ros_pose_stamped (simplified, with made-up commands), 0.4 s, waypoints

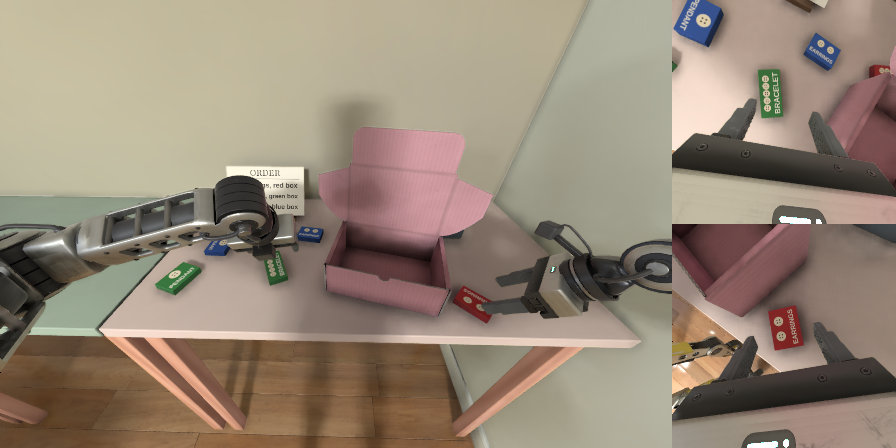R 473 -223 984, 30 49 -82, 86 -52 0, 79. L 448 237 1026, 50 16 -85, 37 -93 4, 74. Base. Head 14 36. Camera 125 21 1357, 79 20 -59, 24 -97 0
right_pose: {position: {x: 0.4730, y: -0.2232, z: 0.9839}, orientation: {x: -0.830, y: -0.470, z: -0.262, w: 0.147}}
right_gripper: {position: 0.0790}
left_pose: {position: {x: 0.4476, y: 0.2375, z: 1.0261}, orientation: {x: -0.944, y: -0.185, z: -0.271, w: 0.030}}
left_gripper: {position: 0.0740}
base: {forward: 0.0000, left: 0.0000, turn_left: 0.000}
head: {pan: 0.245, tilt: 0.628}

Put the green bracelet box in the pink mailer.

right_pose: {position: {x: 0.4730, y: -0.2233, z: 0.9843}, orientation: {x: -0.830, y: -0.469, z: -0.263, w: 0.147}}
left_pose: {position: {x: 0.4678, y: 0.2639, z: 0.9675}, orientation: {x: -0.916, y: -0.308, z: -0.244, w: 0.084}}
base: {forward: 0.0000, left: 0.0001, turn_left: 0.000}
